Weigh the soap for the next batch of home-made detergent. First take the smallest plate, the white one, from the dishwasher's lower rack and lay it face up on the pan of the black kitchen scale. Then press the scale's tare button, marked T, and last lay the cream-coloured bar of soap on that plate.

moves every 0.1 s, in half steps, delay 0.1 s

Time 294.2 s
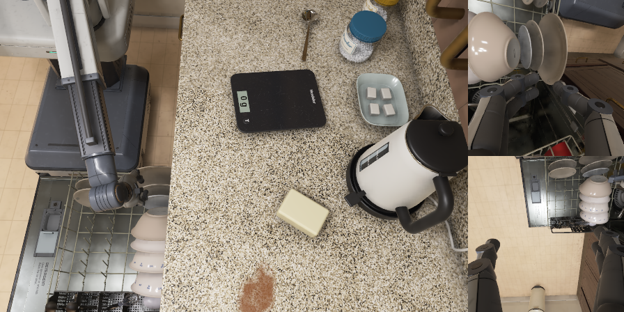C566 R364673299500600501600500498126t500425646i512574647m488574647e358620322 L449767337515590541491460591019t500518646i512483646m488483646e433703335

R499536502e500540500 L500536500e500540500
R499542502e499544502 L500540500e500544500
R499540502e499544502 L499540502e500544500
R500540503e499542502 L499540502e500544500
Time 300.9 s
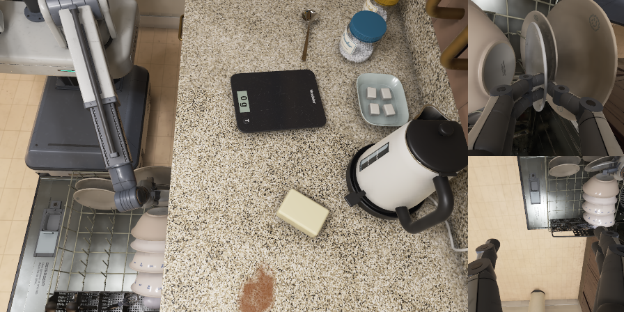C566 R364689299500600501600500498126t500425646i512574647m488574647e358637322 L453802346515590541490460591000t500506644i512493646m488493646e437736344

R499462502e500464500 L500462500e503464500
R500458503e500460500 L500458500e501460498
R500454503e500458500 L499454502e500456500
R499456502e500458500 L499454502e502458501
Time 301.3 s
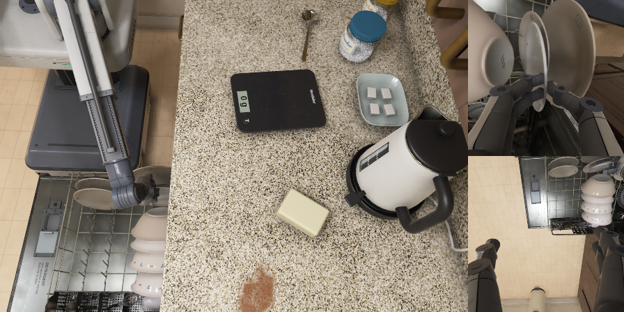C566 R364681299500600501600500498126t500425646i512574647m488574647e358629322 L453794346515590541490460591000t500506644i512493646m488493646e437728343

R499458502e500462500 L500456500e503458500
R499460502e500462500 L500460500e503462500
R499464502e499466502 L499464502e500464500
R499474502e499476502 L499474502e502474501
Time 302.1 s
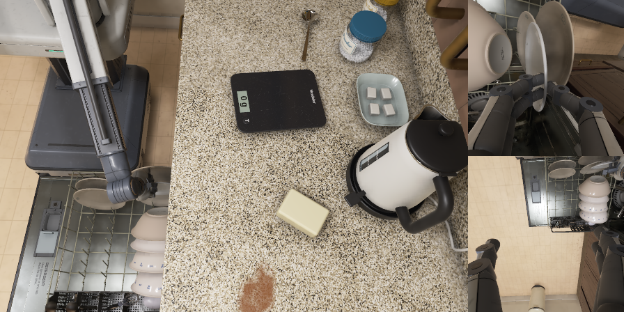C566 R364669299500600501600500498126t500425646i512574647m488574647e358617322 L453782346515590541490460591000t500506644i512493646m488493646e437716343

hold
L499492502
L500470500
L500442500
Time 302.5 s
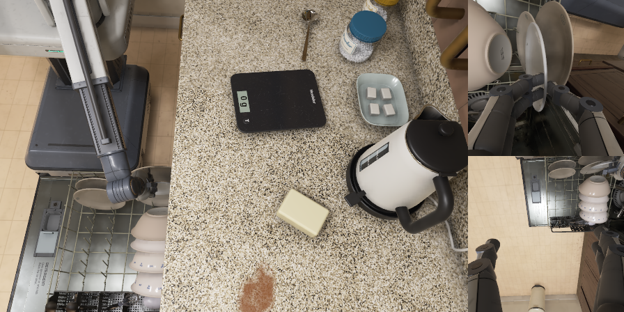C566 R364669299500600501600500498126t500425646i512574647m488574647e358617322 L453782347515590541490460591000t500506644i512493646m488493646e437716344

L499410502502500501500
L499384502
L499368502496496502500
L496364502488490506500
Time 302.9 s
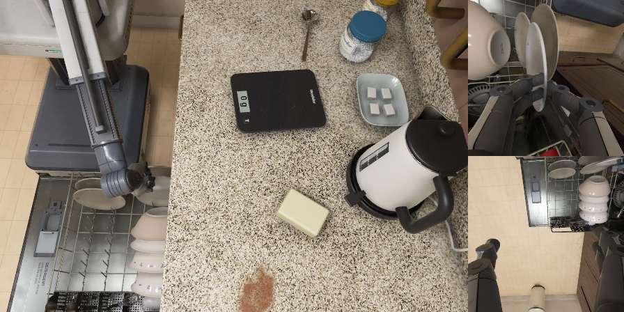C566 R364669299500600501600500498126t500425646i512574647m488574647e358617322 L453764346514590541490460591000t500506644i512493646m488493646e437701344

L493366500479484512500
L493370500471478516500
L491372499464474518500
L490372497460474521500
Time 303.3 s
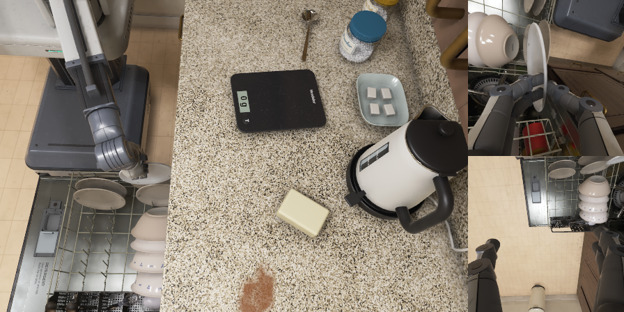C566 R364669299500600501600500498126t500425646i512574647m488574647e358617322 L452735346503596528482473595000t500506644i512493646m488493646e440674352

L488372496459476522500i500525486
L490370497458478524500
L488366499458480524500
L488366499457482521500
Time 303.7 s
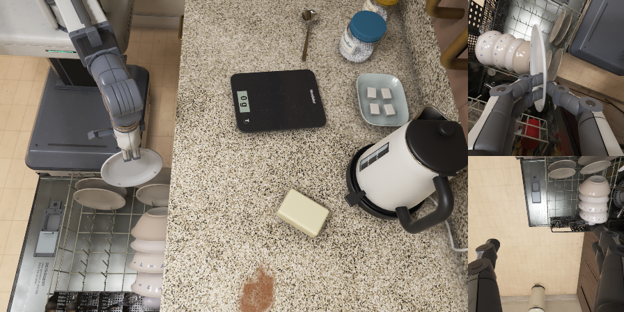C566 R364669299500600501600500498126t500425646i512574647m488574647e358617322 L449708344484599495466499594000t500506644i512492646m488493646e446651369

L494368501457486521500
L502374504459492519500
L510384507463494517500
L516396509465496514500
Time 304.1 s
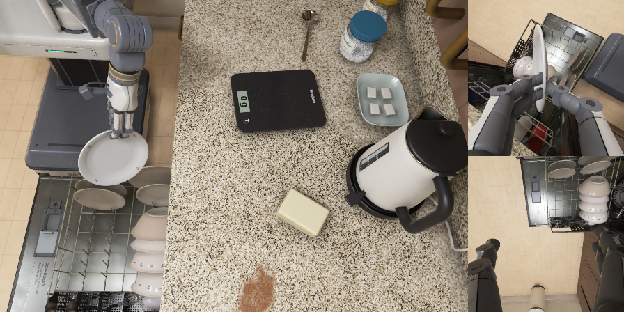C566 R364669299500600501600500498126t500425646i512574647m488574647e358617322 L448679343472589463455522587000t500506644i512492646m488493646e450634385

L521410513467498511500t500473483i500526485
L525422516469500509500
L531432518469500505500
L537440520472500502500
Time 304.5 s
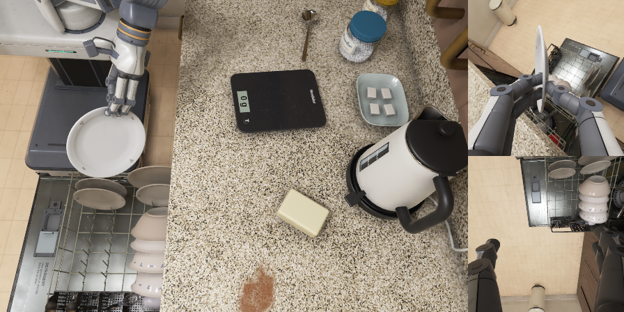C566 R364669299500600501600500498126t500425646i512574647m488574647e358617322 L452659345466574442451538578000t500506644i512492646m488493646e456625396

L541450522473498500500
L544458525475498497500
L547466527476498495500
L550472529478498493500
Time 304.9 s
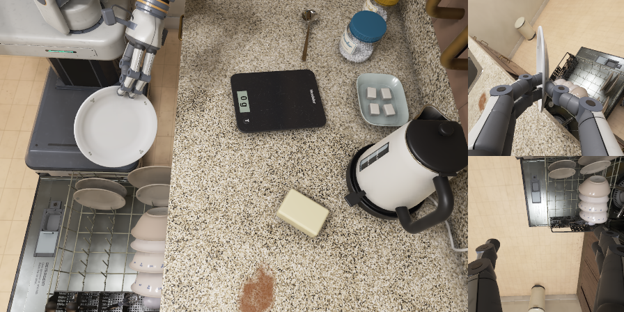C566 R364669299500600501600500498126t500425646i512574647m488574647e358617322 L461647350467561428451554568000t500506644i512492646m488493646e463623406

L556478531479496492500
L561484532478494489500
L564490534479494487500
L566496538481494486500
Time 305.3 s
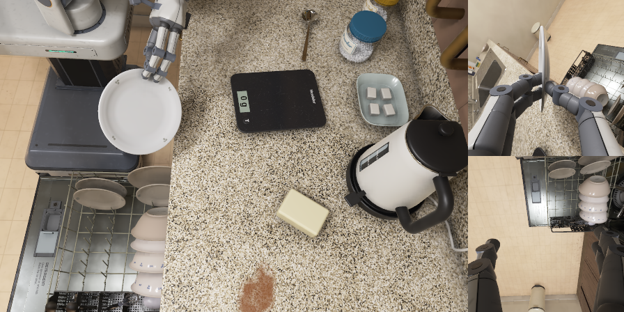C566 R364669299500600501600500498126t500425646i512574647m488574647e358617322 L474643356473551418453567557000t500506644i512492647m488493646e470624415

L572502540482492484500
L578508542483492483500t500474484i500527484m500526485
L586514545484492481500
L593520548484490478500
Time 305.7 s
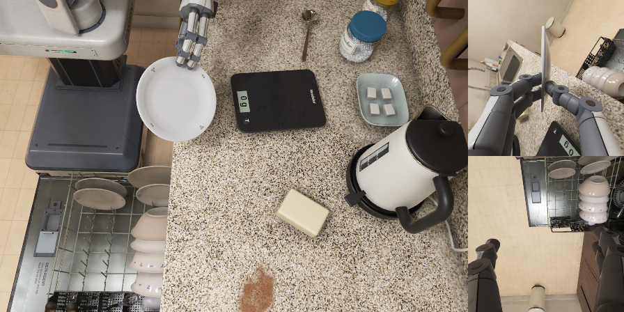C566 R364669299500600501600500498126t500425646i512574647m488574647e358617322 L490643364482542411459579545000t500506644i512492647m488492646e479629425

L602526554486488475500
L608532559488488472500
L611536559490488470500
L611536559490488470500
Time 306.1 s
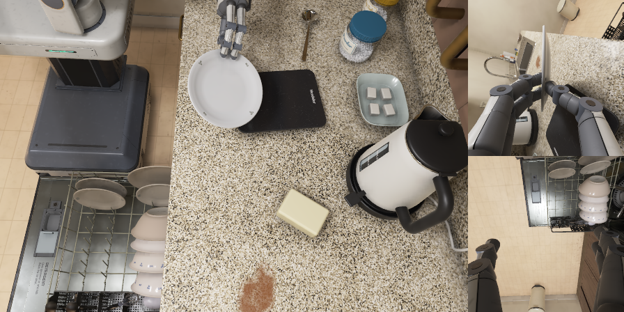C566 R364669299500600501600500498126t500425646i512574647m488574647e358617322 L513650376496534406472590534000t500506644i512492647m488492646e491636436

L603534555492490470500
L592532550496492472500
L567532537503494480500
L541532522509494487500
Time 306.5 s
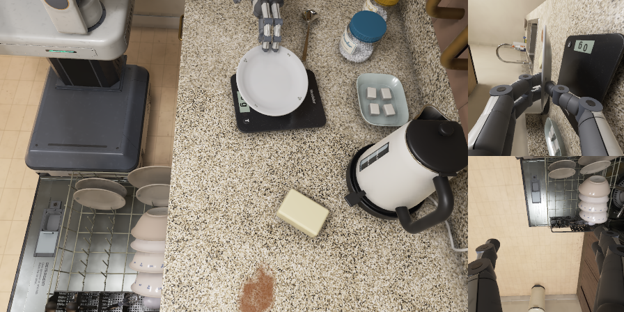C566 R364669299500600500600500498126t500425646i512574647m488574647e358617322 L536658388509528405490596527000t500506644i512492647m488492646e505645446

L520532510514496495500t500475485i500528483
L508534506516498499500
L503534502517500500500
L500532500519500501500
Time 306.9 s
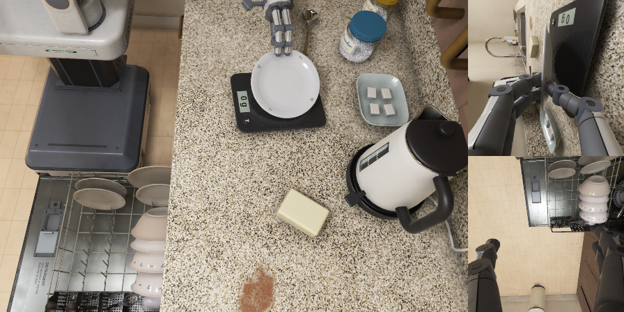C566 R364669299500600500600500498126t500425646i512574647m488574647e358617322 L543666391513536408495593536000t500506644i512492647m488492646e510648447

L498532499518500503500
L497530500516500502500
L497518500512500501500
hold
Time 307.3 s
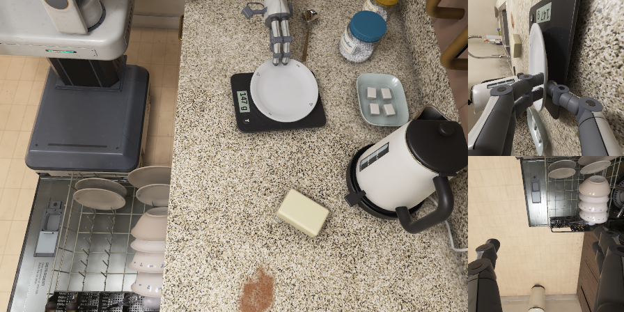C566 R364669299500600500600500498126t500425646i512574647m488574647e358617322 L543674391512548413493588548000t500507644i512493646m488493646e510649444

hold
hold
hold
L500504503
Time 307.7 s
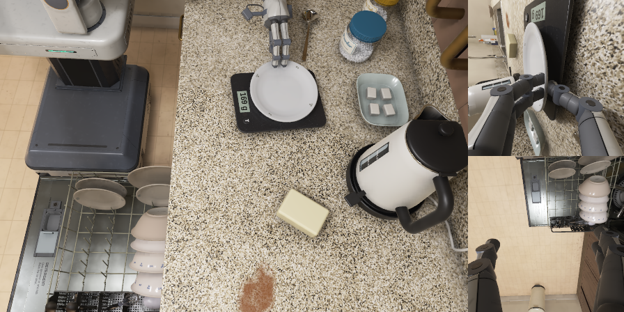C566 R364669299500600500600500498126t500425646i512574647m488574647e358617322 L543675391512550414493587550000t500507645i512493646m488493646e510648444

L499510504
L499506504
Li500525485
L499498502
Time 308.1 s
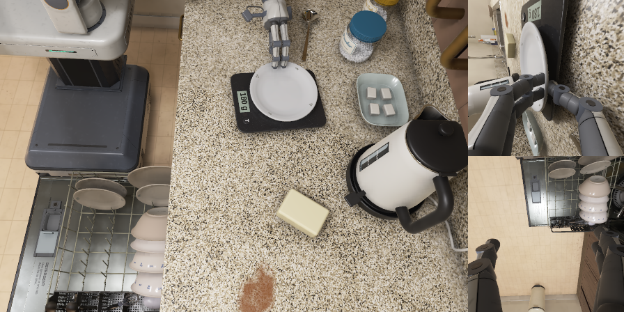C566 R364669299500600500600500498126t500425646i512574647m488574647e358617322 L543677392512550414493587550000t500507645i512493646m488493646e510650444

hold
Lt500479488i500520489m500519489
Lt500493497i500507497m500507497
L499500502t500501500i500499500m500499500
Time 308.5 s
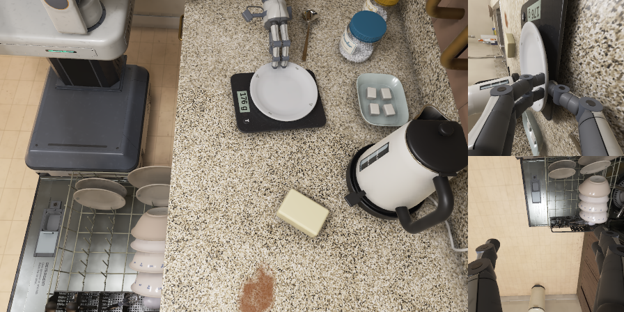C566 R364669299500600500600500498126t500425646i512574647m488574647e358617322 L543677392512550414493587550000t500507645i512493646m488493646e510650444

Lt500502500i500498500m500498500
L499500502t500502500i500497500m500497500
L497498510502500501500t500503500i500496500m500496500
L495492521504500501500t500512499i500488500m500488500
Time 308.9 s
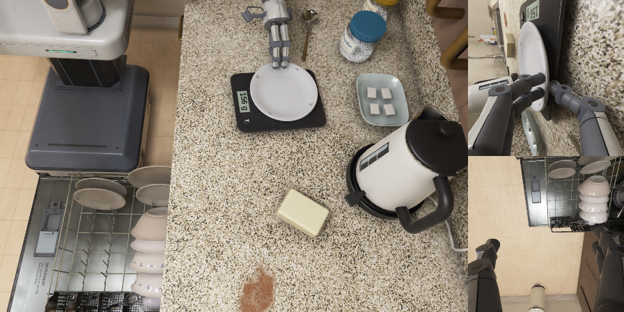C566 R364669299500600500600500498126t500425646i512574647m488574647e358617322 L543678392512550414493586550003t500511646i512491646m488491646e510650444

L494484525507500500500t500523498i500480500m500481500
L493474522509500501500t500527499i500475500m500475500
L493458512515500503500t500526500i500472500m500472500
L490448500520500507500t500521501i500476500m500475500
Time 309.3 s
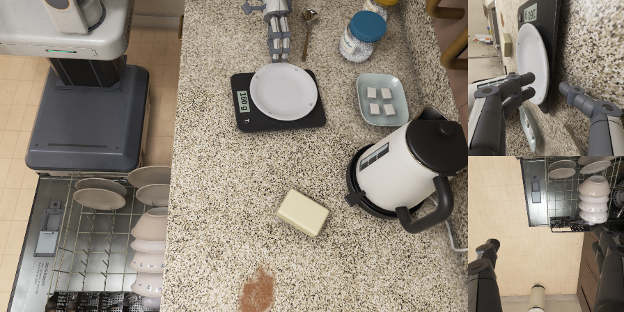C566 R364669299500600500600500498126t500425646i512574647m488574647e358617322 L543675397512554417492584554041t500531645i512473646m488474647e510646447

L483452475525498510500m500484500
L480464456527496514500
L480474446527494514500
L480480443525492513500
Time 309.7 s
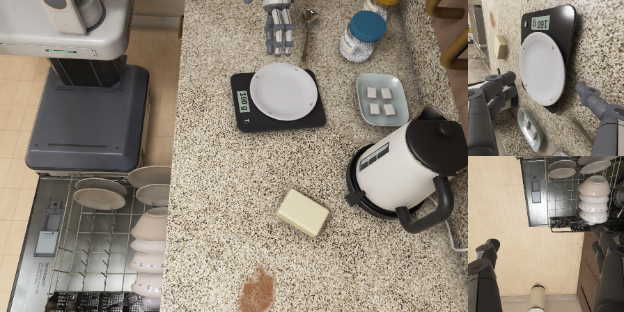C566 R364669299500600500600500498126t500425646i512574647m488574647e358617322 L540666392508569428485572568084t500551646i512450646m488450647e510631438

L481482441522490511500
L481484441519490509500
L481486441517488507500
L482488440515484506500
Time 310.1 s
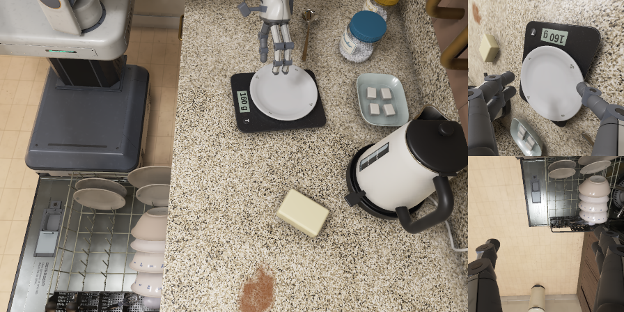C566 R364669299500600500600500498126t500425646i512574647m488574647e358617322 L536663380506581442474558577086t500552646i512449646m488449647e509623421

L484492437514484505500
L484496434512484504500
L485498429508482503500
L484500427504480501500
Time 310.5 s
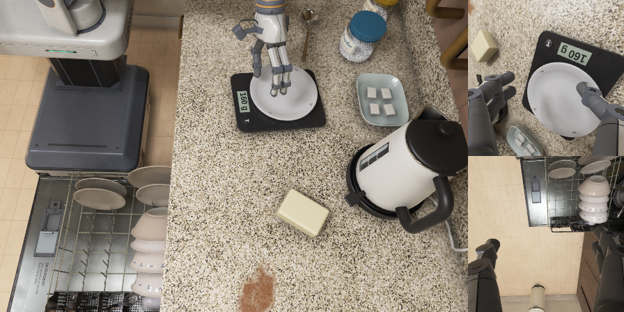C566 R364669299500600500600500498126t500425646i512574647m488574647e358617322 L533662366509587452462548579086t500552646i512449646m488449647e505618404

L485504422503478500500
L485510422501480498500
L489522440500484500500
L493528462498490499500
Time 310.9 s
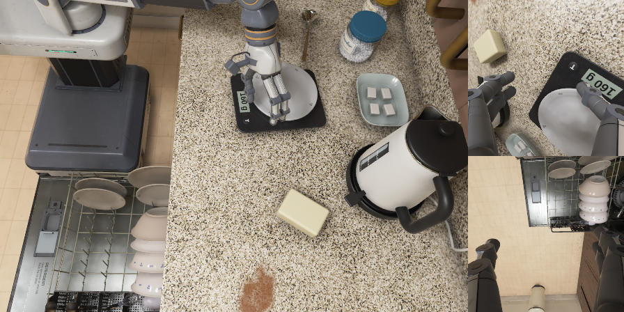C566 R364669299500600500600500498126t500425646i512574647m488574647e358617322 L530664349516589457450545574086t500552646i512449646m488449647e500619387

L495518484498496499500
hold
hold
hold
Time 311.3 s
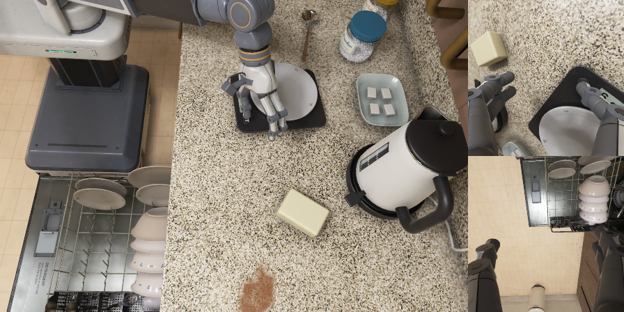C566 R364669299500600500600500498126t500425646i512574647m488574647e358617322 L529668343518588457447546571086t500552646i512449646m488449647e498623383

hold
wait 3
L497510500
L497522500
L498522499
